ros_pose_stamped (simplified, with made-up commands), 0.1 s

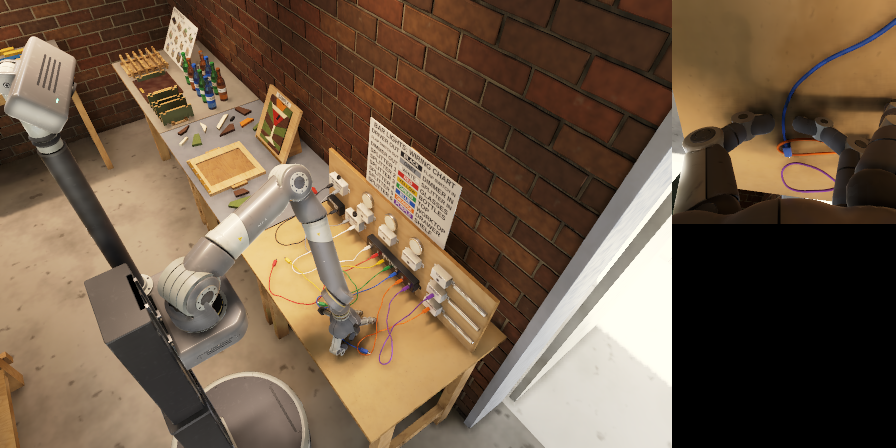R 463 -139 844, 6 -17 -98, 94 34 0, 22, tips 0 -24 158, 30 126 156, 0 21 160, -30 125 157. Base. Camera 19 -713 2280, 38 56 -74, 83 -56 0
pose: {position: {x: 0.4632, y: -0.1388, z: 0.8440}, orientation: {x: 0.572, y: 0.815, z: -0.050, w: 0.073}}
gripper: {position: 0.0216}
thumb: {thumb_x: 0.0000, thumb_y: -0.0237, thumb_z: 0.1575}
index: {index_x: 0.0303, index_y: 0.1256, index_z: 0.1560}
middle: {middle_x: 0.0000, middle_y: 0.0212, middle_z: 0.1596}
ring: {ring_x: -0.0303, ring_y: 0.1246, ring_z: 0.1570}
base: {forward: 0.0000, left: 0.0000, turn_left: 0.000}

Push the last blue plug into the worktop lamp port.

pose: {position: {x: 0.4630, y: -0.1388, z: 0.8434}, orientation: {x: 0.572, y: 0.816, z: -0.051, w: 0.073}}
gripper: {position: 0.0140}
thumb: {thumb_x: 0.0000, thumb_y: -0.0204, thumb_z: 0.1576}
index: {index_x: 0.0303, index_y: 0.1250, index_z: 0.1565}
middle: {middle_x: 0.0000, middle_y: 0.0179, middle_z: 0.1596}
base: {forward: 0.0001, left: 0.0000, turn_left: 0.000}
